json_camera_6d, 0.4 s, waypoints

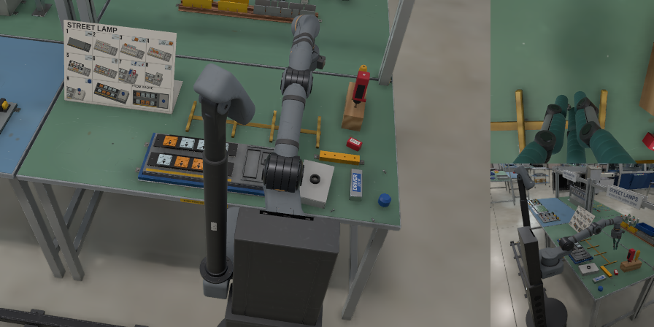R 213 -265 1999, 6 60 80, 80 -50 32, 11. Base. Camera 1453, 3 -65 -76
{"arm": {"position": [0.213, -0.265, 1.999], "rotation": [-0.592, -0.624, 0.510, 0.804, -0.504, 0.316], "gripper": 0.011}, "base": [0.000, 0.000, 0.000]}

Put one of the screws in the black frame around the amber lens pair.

{"arm": {"position": [0.213, -0.265, 1.999], "rotation": [-0.592, -0.624, 0.510, 0.804, -0.504, 0.316], "gripper": 0.008}, "base": [0.000, 0.021, 0.000]}
